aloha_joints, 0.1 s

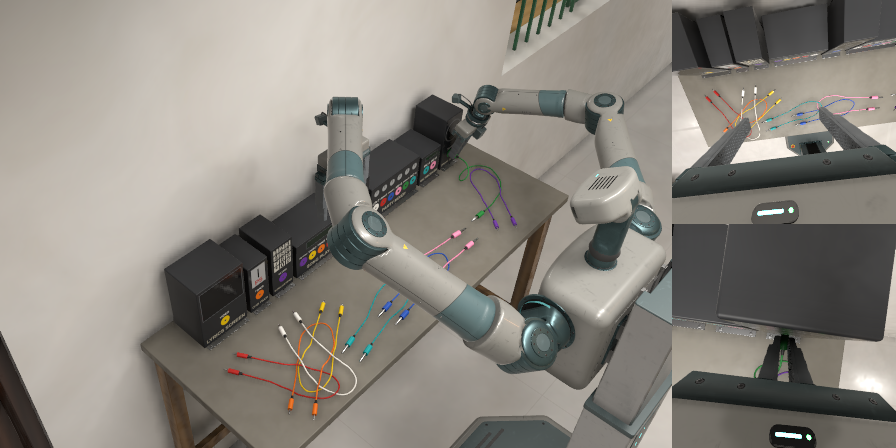R joints 102 55 -113 79 -88 62 -156, 741 -482 60, 32 0 -95, 1 -100 0, 14. L joints 129 30 -110 81 -57 97 -133, 624 199 357, 0 0 -100, 0 -100 0, 128. Torso joints 627. Base. Camera -282 1228 1580, 48 -54 -69, -73 -68 2
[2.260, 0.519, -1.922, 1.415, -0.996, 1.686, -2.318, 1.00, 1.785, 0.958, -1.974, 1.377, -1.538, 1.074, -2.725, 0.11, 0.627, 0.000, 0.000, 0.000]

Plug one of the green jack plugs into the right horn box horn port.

[2.255, 0.515, -1.923, 1.405, -0.997, 1.687, -2.323, 1.00, 1.774, 0.943, -1.968, 1.349, -1.543, 1.053, -2.732, 0.00, 0.627, 0.000, 0.000, 0.000]
